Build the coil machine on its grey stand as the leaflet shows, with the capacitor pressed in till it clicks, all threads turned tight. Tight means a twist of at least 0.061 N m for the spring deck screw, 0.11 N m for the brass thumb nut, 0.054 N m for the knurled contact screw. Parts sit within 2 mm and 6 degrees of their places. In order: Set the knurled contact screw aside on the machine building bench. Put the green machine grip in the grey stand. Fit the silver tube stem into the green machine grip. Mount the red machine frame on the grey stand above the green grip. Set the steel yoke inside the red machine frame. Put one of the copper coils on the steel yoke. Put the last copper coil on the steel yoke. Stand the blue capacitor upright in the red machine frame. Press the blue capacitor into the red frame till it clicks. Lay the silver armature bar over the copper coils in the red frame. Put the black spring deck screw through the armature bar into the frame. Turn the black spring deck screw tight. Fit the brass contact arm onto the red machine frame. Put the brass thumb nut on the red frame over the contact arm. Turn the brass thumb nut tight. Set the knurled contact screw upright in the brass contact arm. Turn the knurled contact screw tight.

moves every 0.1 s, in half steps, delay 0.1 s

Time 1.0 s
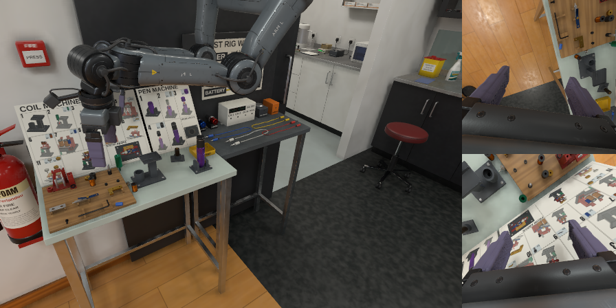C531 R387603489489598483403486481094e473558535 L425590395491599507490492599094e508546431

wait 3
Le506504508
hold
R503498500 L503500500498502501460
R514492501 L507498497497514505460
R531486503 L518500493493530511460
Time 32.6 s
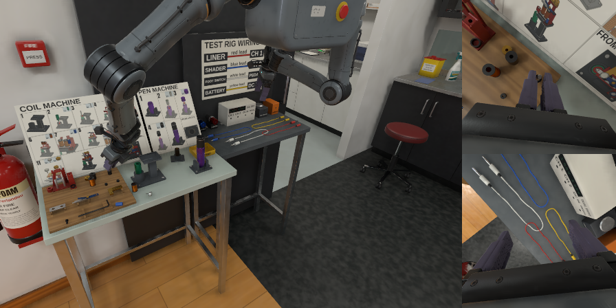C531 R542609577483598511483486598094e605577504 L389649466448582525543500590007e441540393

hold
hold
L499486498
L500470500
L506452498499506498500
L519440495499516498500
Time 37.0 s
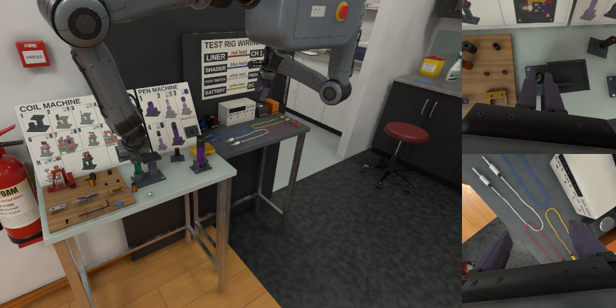C531 R542609577483598511483486598094e605577504 L420636459481582554594500534014e429511387

L490468478500498500500
L471466474500496500500
L436478475500492500500
L406496479500490500500
L391504480500488500500
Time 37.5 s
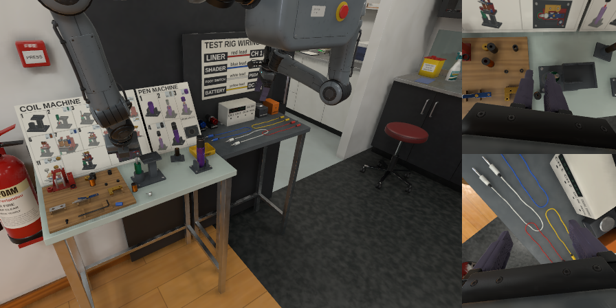C531 R542609577483598511483486598094e605577504 L409629452478582553593500538029e422499394

L386506480500486500500
L384508481500486500500
L386508480500488500500
L384508481498488501500
L385508482498486501500
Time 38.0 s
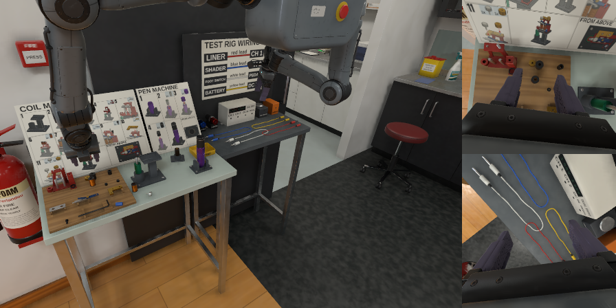C531 R542609577483598511483486598094e605577504 L377631447472582550587500549054e424504392

L397514488500488500500
L412522494500490500500
L443524503
L472516507498498501500
L491508505498498501500
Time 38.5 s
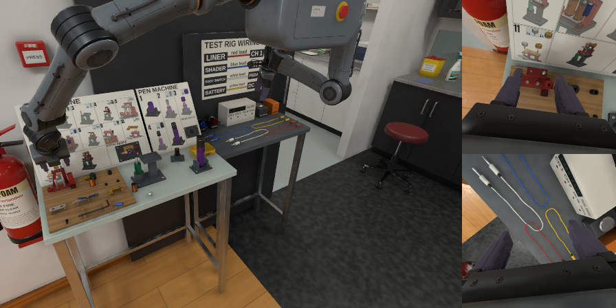C531 R542609577483598511483486598094e605577504 L354635445468582548583499556054e428523395

hold
L502502499
hold
hold
hold
L497506503
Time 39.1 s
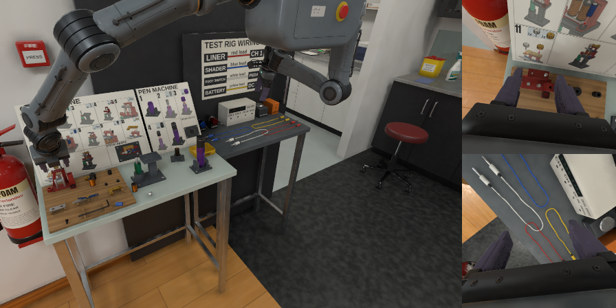C531 R542609577483598511483486598094e605577504 L354636445468582547583500556054e428525396

L495512507
L493522513
L489526514
L491524515
L495516509
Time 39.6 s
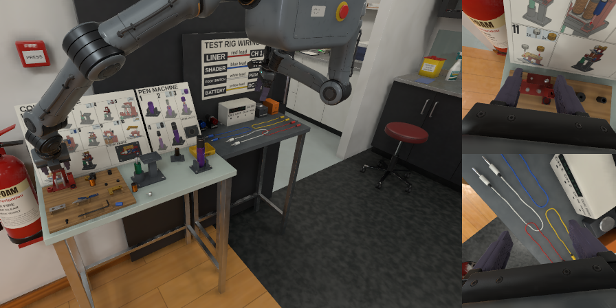C531 R542609577483598511483486598094e605577504 L352641448468582547583500556054e429531400

hold
hold
L497500500500500500460
L498500501500500500460
L501500502500500500460
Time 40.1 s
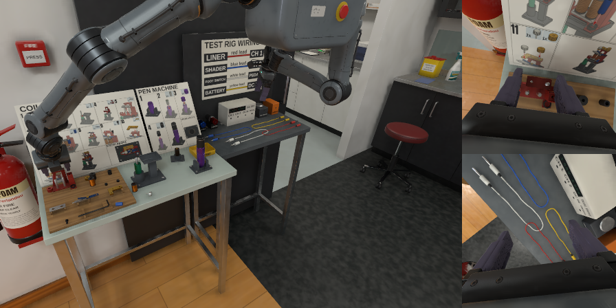C531 R542609577483598511483486598094e605577504 L351643449468582547583500556054e429533403

hold
hold
L500498500500500500460
L500500500500500500490
L497500500500500500490
L498500501500500500490
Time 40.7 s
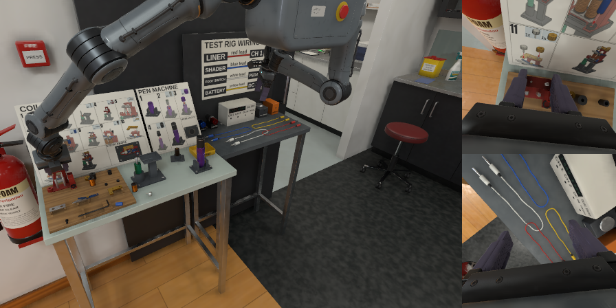C531 R542609577483598511483486598094e605577504 L352643449468582547583500556040e429533403

L500500500
hold
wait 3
L503486500
L510470502
L526448507
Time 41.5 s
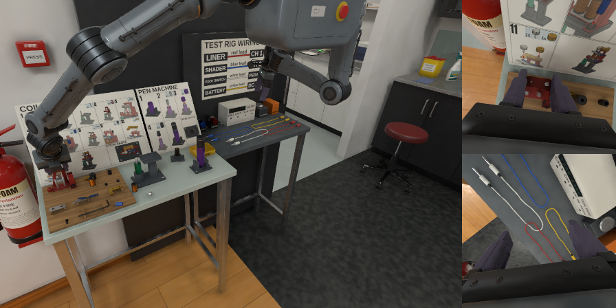C531 R542609577483598511483486598094e605577504 L352642449468582547583500556040e429532402

L550432514
L577436522
L595452531
L603464535
L602466533
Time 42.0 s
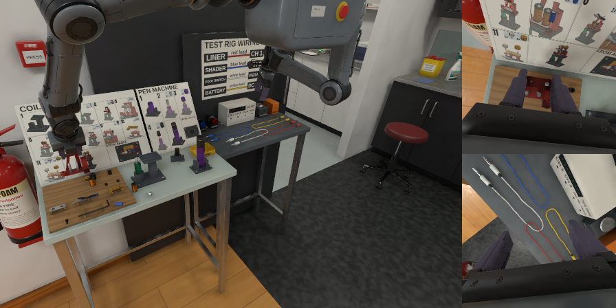C531 R542609577483598511483486598094e605577504 L368627454467582547582501557040e425508392

L602466531
L602468531
L602468531
L599468530
L599470530
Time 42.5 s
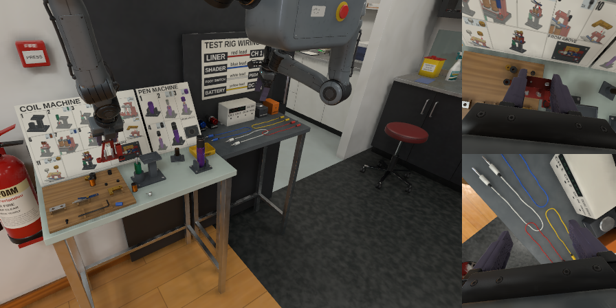C531 R542609577483598511483486598094e605577504 L397617463467582547582500557040e418490401

L598478529
L585496526
L566514521
L541522513
L518518506
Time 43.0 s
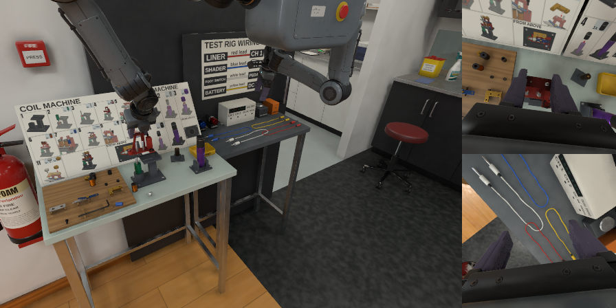C531 R542609577483598511483486598094e605577504 L421615470467582547582500557040e420496397

L504510502
hold
hold
L499498498
hold
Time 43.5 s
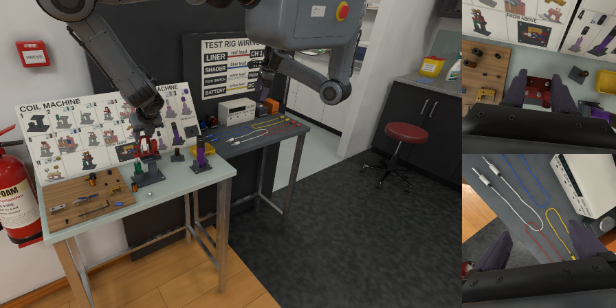C531 R542609577483598511483486598094e605577504 L424617471468582547582500557040e423501394

hold
hold
L499500498
hold
L500504500
L500508500
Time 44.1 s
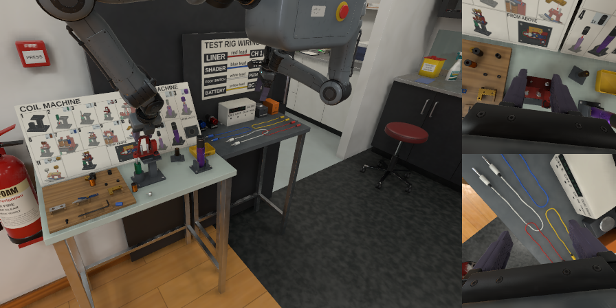C531 R542609577483598511483486598094e605577504 L424618471468582547582500557040e423501394

L500510500
L500510500
L500510500
L500510500
L500508500
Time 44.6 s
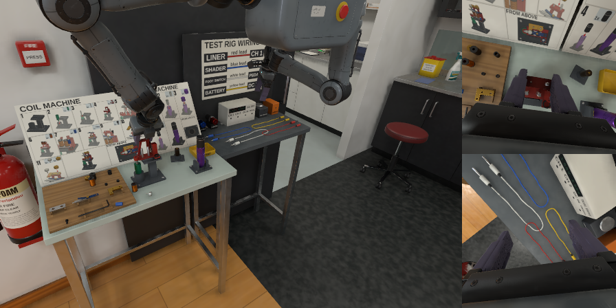C531 R542609577483598511483486598094e605577504 L424621471468582547582500557040e425505391

hold
L500500500
L500500500
hold
hold
L500502500500500500510
L500502500500500500506
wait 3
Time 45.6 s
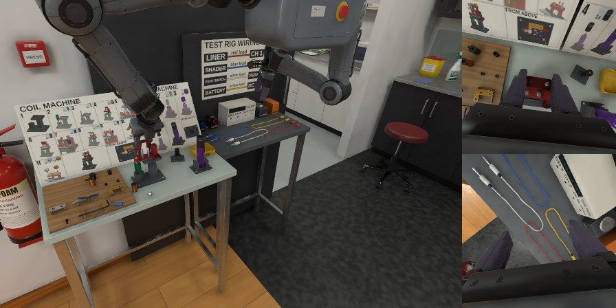C531 R542609577483598511483486598094e605577504 L424622471468582547582500557040e426506391

hold
hold
hold
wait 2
L503488495
L507476487500498500500
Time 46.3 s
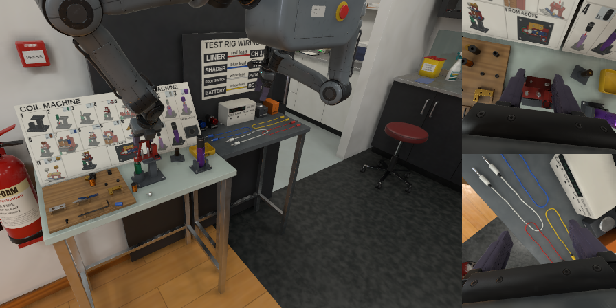C531 R542609577483598511483486598094e605577504 L424622471468582547582500557046e426507390

L502466470501492494500
L492466455499482486486
L463488442498466476500
L439514434498452466500
L426532431497444461500
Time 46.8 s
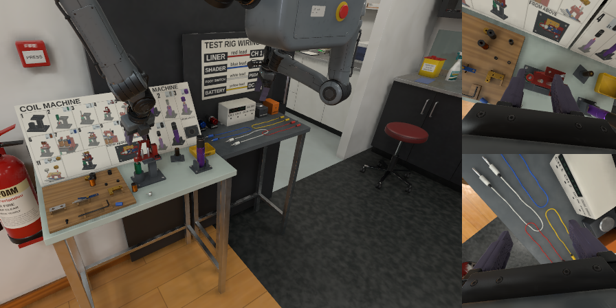C531 R542609577483598511483486598094e605577504 L419616459471587541569489572036e417489402

L421540431495440463500
L421542431492438465500e500506497
L419542429491436466500e504522486
L418542430489434470500e510542471
L419542432486436473500
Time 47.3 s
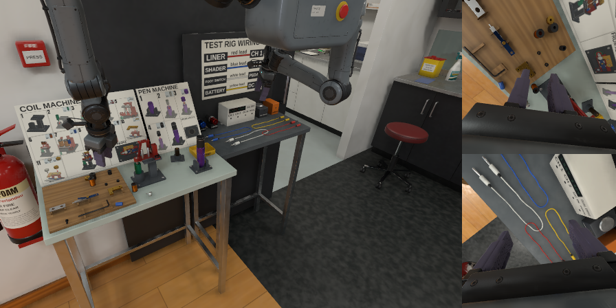C531 R542609577483598511483486598094e605577504 L397627439485596522511479597032e417487403

L420540433487438477500
L423540434485438481500
L438548442485446484500e548648479
L453556458487456487500e536644525
L466554471490468490500e520612550
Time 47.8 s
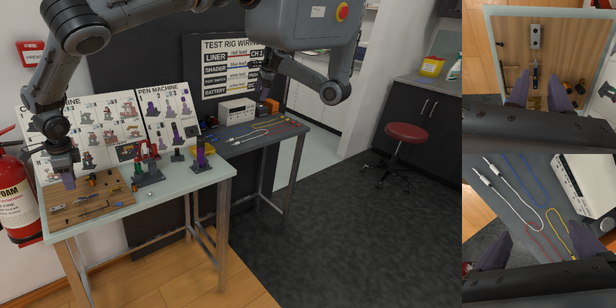C531 R542609577483598511483486598094e605577504 L376640421497600504454494588032e427516392

L484542487493484495500e508568548
L493526495494494499500e503532529
L497512497
hold
hold
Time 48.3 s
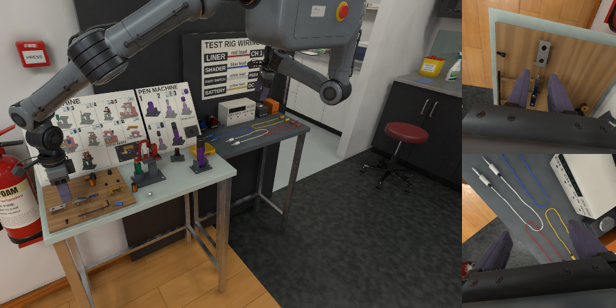C531 R542609577483598511483486598094e605577504 L373648419500600500443500582032e430533402

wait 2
L499506498
L500514500
L500526503
L500534500
L501530502
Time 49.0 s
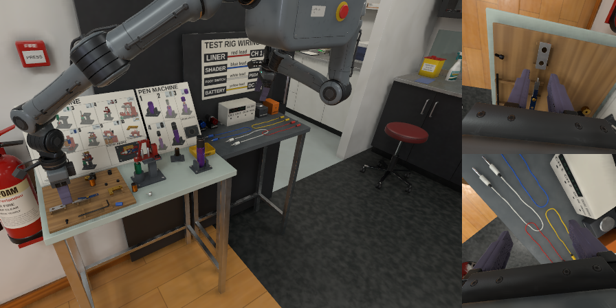C531 R542609577483598511483486598094e605577504 L373651418500600500443500582032e430536405

L500518500500502500500
L499508498
hold
hold
L500500500500500500468
L500500500
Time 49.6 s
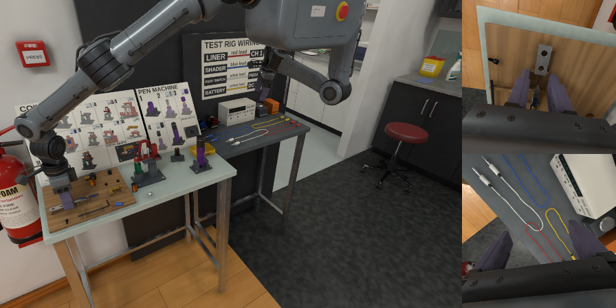C531 R542609577483598511483486598094e605577504 L373656419500600500444500583032e430539409

hold
hold
hold
hold
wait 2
L502488499500502500500
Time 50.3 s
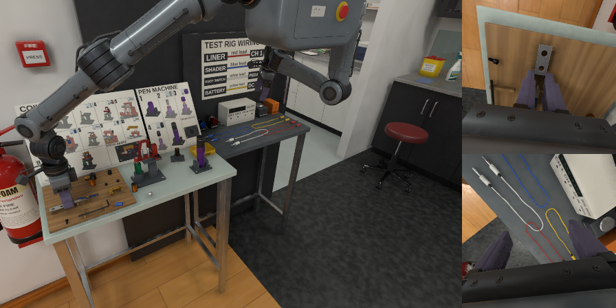C531 R542609577483598511483486598094e605577504 L373656419500600500444500583017e430539409

L506474501500508500500
L519458498500528500500
L538450500500550500500
L558456502500572500500
L570464507502590499500
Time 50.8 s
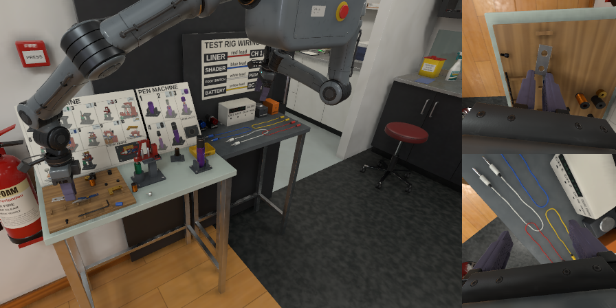C531 R542609577483598511483486598094e605577504 L379646418499600499470500595017e430529397

L574470512500596497500
L572470516500596497500
L566470521502596499500
L561470528502596499500
L555470536502594499500
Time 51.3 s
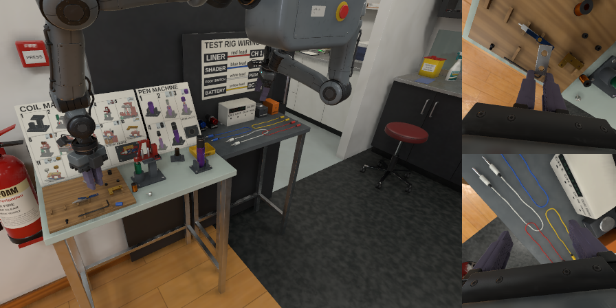C531 R542609577483598511483486598094e605577504 L399637423500600500559500581017e424504393

L550470539500594500500
L545470549500596500500e487468526
L540470555500596500500
L535470562499596498500
L530470569499594498500
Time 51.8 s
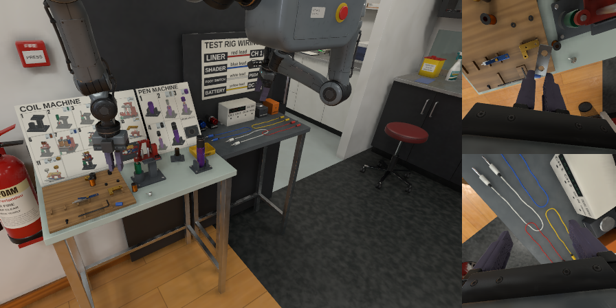C531 R542609577483598511483486598094e605577504 L412629436499600500600501501017e419493400

L525472569500590500500e528566459
L521474568500584500500e540594454
L519486562500576500500e535600477
L516500561500570500500
L512510544499550498500
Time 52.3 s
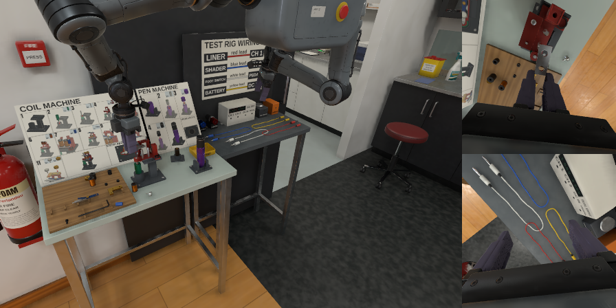C531 R542609577483598511483486598094e605577504 L418623455500600500570500428017e426511392

L505514522500524500500
L502512506
hold
L500500500500500500500
hold
hold
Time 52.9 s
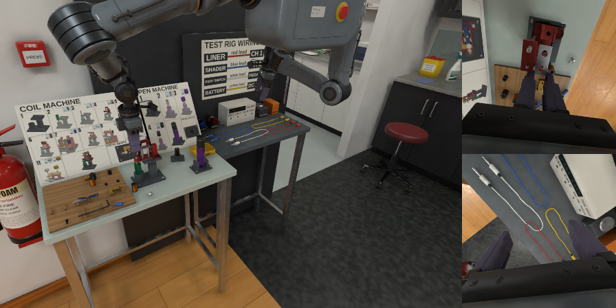C531 R542609577483598511483486598094e605577504 L419625460500600500556500417017e428521394

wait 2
L501500502
L503500503500502500500
L503504503
L501506502
L500508500
L500508500
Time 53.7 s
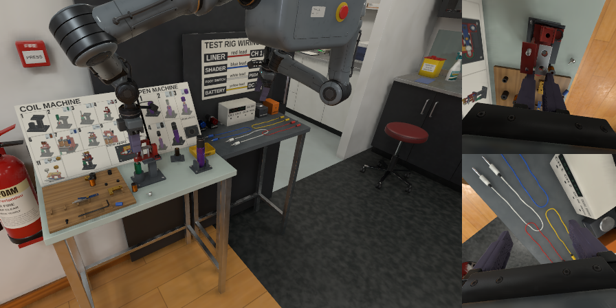C531 R542609577483598511483486598094e605577504 L420626460500600500555500417017e428522395

L500508500
L500506500
hold
hold
L500500500500500500510
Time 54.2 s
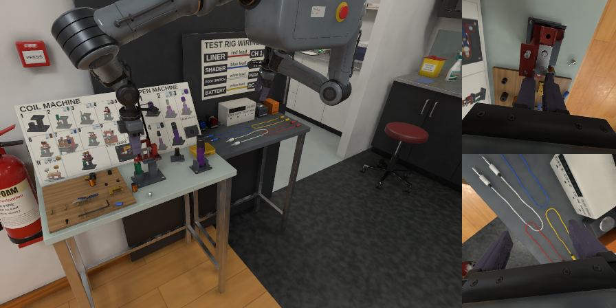C531 R542609577483598511483486598094e605577504 L420628460500600500555500417017e428524395

L500500500500500500504
hold
hold
hold
hold
hold
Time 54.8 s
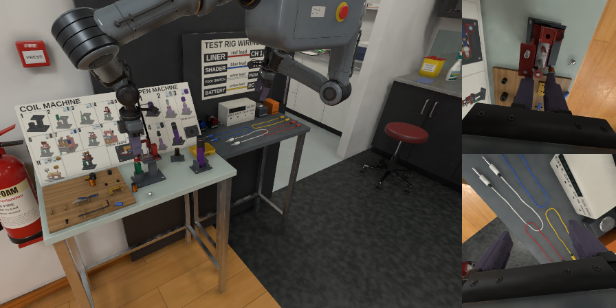C531 R542609577483598511483486598094e605577504 L420628460500600500555500417021e428524395

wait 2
L500488500
L499474498500498500500
L493464498501488502500
L488464494501476504513
L477486490504454512500e498472488
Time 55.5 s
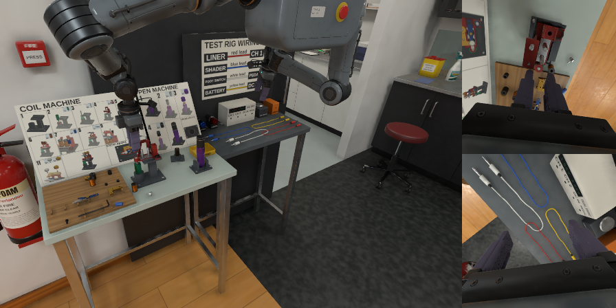C531 R542609577483598511483486598094e605577504 L419621460498600501561501421021e427519394

L469512487508430516500
L466526484512418518500
L459530484516414520500
L458532483519414518500e528524475
L459534482524414520500e540536470
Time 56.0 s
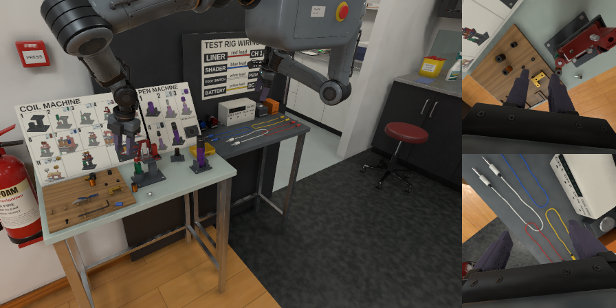C531 R542609577483598511483486598094e605577504 L409626456481598504596520480034e429516390

L461534483526414520500e546540468
L461532483531414519500e552546468
L458530483535416518500e560550469
L459532482539418517500e567554474
L461532483541420516500e570558482
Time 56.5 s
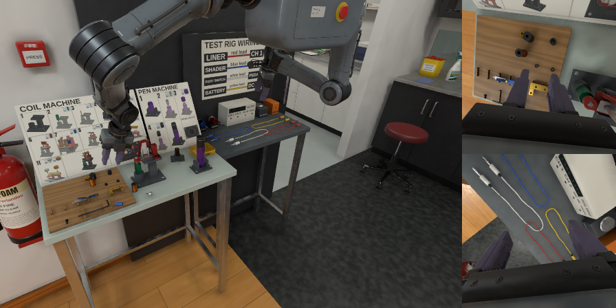C531 R542609577483598511483486598094e605577504 L398635451460591507573527563034e442528382

L461532483544424516500e568560491
L459534487540436514500e558558505
L461538490533450512500
L473530499522470508500
L484520503511488504500
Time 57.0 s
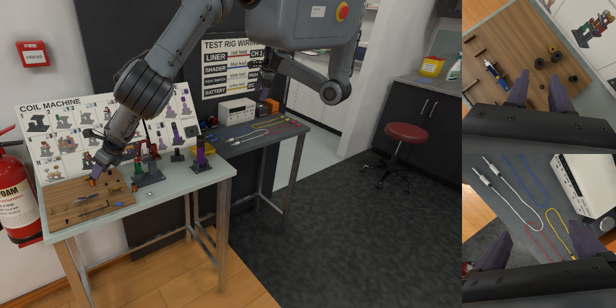C531 R542609577483598511483486598094e605577504 L387645447445583509519503598034e458544382

L491508502
hold
L501500502500500500500
hold
L498500501
L496506501
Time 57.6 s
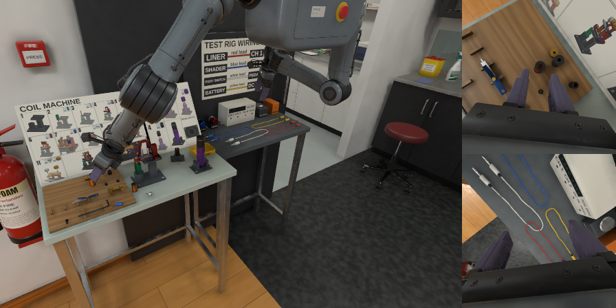C531 R542609577483598511483486598094e605577504 L386646447444582510517500599034e460547383

L491512502
L487522503
L481528502
L484524503
L490514503
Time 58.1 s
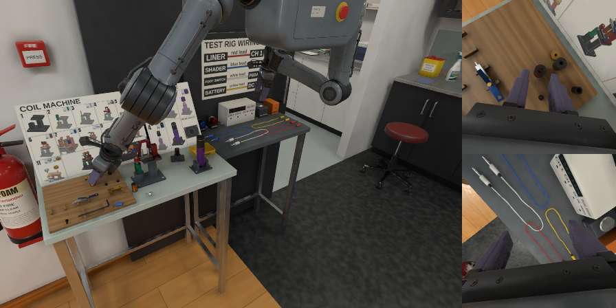C531 R542609577483598511483486598094e605577504 L383651447444582510517500599034e458549387

L496506501
hold
hold
L500500500500500500466
hold
hold
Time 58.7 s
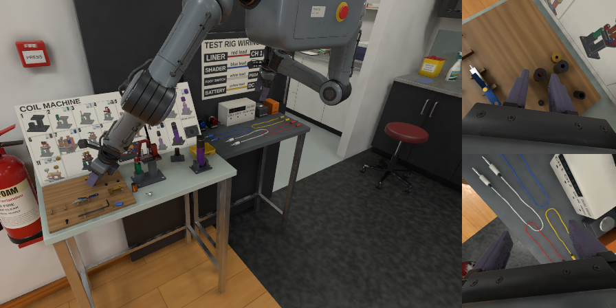C531 R542609577483598511483486598094e605577504 L381653448444582510517500599034e458551389

hold
hold
hold
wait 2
L503488500501502502500
L509474498505504503500
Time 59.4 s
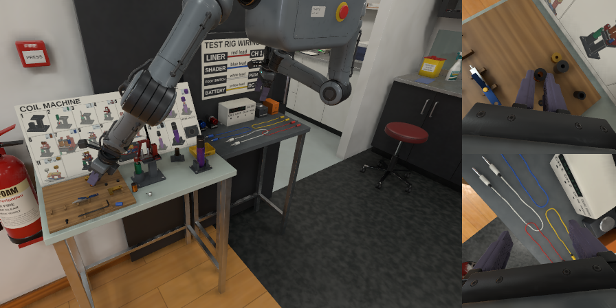C531 R542609577483598511483486598094e605577504 L381652448443582510517500599018e458551389

L531454490515516509500e517456445
L558438489524532517500e529432422
L587434486531546526500e541426420
L601436491535556533500e547434434
L601438498525558534500e535442451
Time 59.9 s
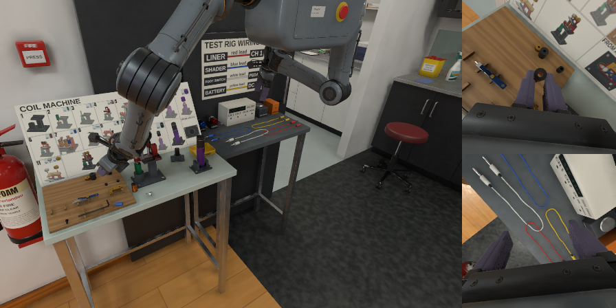C531 R542609577483598511483486598094e605577504 L397638446439568542545486588018e464537373

L592442505513552528500
L564458512502536519500
L537476514496522508500
L524484517494518505500
L523484515493516503500
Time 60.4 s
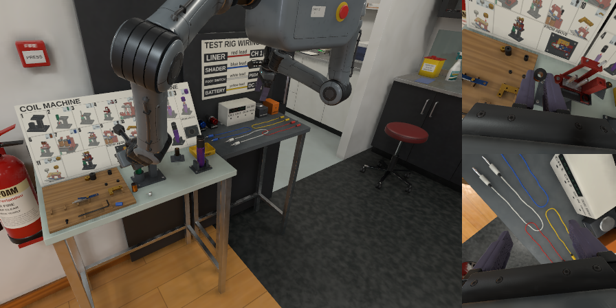C531 R542609577483598511483486598094e605577504 L416626448449555567576493564018e466523365

L527486517491514502500e439466514
L525484518491516502500e379452547
L522480524486518499500e352436574
L522478531478520495500e367434587
L526480535474520493500e386434595
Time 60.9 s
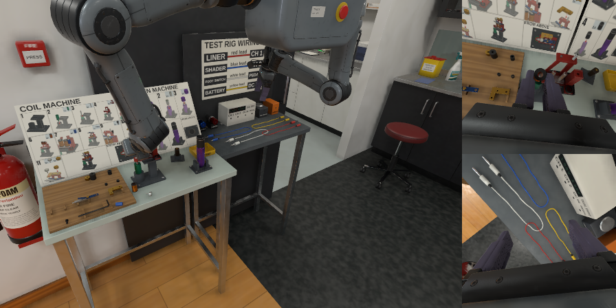C531 R542609577483598511483486598094e605577504 L423620454461564566586500551018e436509379

L529484539471522490500e402436605
L529494546470524486500e420438601
L522502539473520486500e455458565
L512508521482510491500e488482520
L505510506493504495500
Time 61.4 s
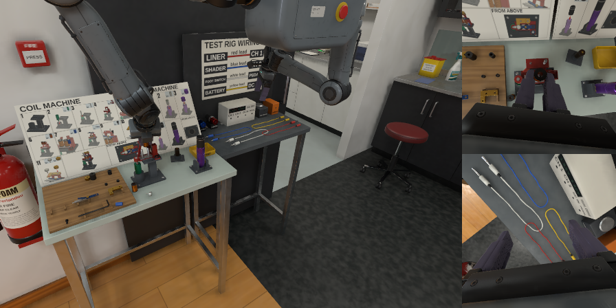C531 R542609577483598511483486598094e605577504 L429619464479581555593501535018e420496398

L503506500499502498500
hold
hold
hold
L500502500
L501502502
